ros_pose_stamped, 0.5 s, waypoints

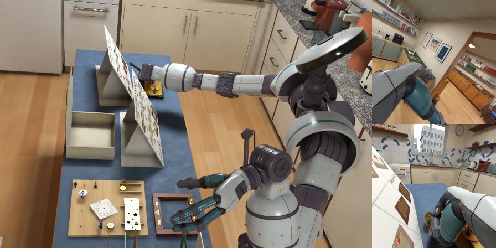R 748 -854 25, 37 -32 -87, -36 -91 18, 0, tips 24 45 133, 27 70 135, 9 56 79. L 470 636 609, 90 3 -44, -2 -99 -11, 119, tips 21 14 152, 30 -130 154, 6 -130 154. Base. Camera 520 1418 1396, -3 -81 -58, -99 -7 15
right_pose: {position: {x: 0.7483, y: -0.8542, z: 0.0251}, orientation: {x: 0.954, y: -0.160, z: 0.217, w: 0.132}}
right_gripper: {position: 0.0000}
right_thumb: {thumb_x: 0.0242, thumb_y: 0.0448, thumb_z: 0.1330}
right_index: {index_x: 0.0273, index_y: 0.0699, index_z: 0.1351}
right_middle: {middle_x: 0.0089, middle_y: 0.0560, middle_z: 0.0785}
left_pose: {position: {x: 0.4699, y: 0.6357, z: 0.6094}, orientation: {x: -0.847, y: 0.038, z: -0.528, w: 0.043}}
left_gripper: {position: 0.1190}
left_thumb: {thumb_x: 0.0214, thumb_y: 0.0135, thumb_z: 0.1519}
left_index: {index_x: 0.0299, index_y: -0.1296, index_z: 0.1536}
left_middle: {middle_x: 0.0057, middle_y: -0.1301, middle_z: 0.1545}
base: {forward: 0.0000, left: 0.0000, turn_left: 0.000}

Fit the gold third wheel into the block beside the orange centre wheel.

right_pose: {position: {x: 0.7485, y: -0.8543, z: 0.0387}, orientation: {x: 0.954, y: -0.160, z: 0.217, w: 0.131}}
right_thumb: {thumb_x: 0.0250, thumb_y: 0.0478, thumb_z: 0.1321}
right_index: {index_x: 0.0282, index_y: 0.0669, index_z: 0.1342}
right_middle: {middle_x: 0.0089, middle_y: 0.0557, middle_z: 0.0813}
left_pose: {position: {x: 0.4697, y: 0.6357, z: 0.6095}, orientation: {x: -0.847, y: 0.038, z: -0.528, w: 0.043}}
